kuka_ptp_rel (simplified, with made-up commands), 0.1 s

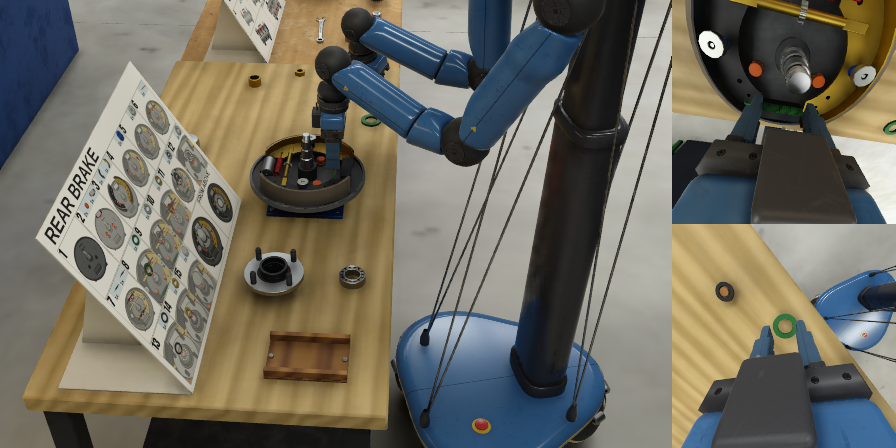R joints 31 -13 122 -21 -113 96, 257 -408 952, -24 -24 -94, -71 71 0, 34. L joints -45 19 91 0 -110 30, 410 -113 973, 0 0 -100, -25 -97 0, 59. Torso joints 790. Base. Camera 677 1421 2038, -13 -77 -63, -98 18 -1

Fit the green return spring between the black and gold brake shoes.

L: PTP_REL {A1 0.00, A2 -0.09, A3 -0.41, A4 0.01, A5 0.50, A6 -0.49}
L: GRIP(48.7)
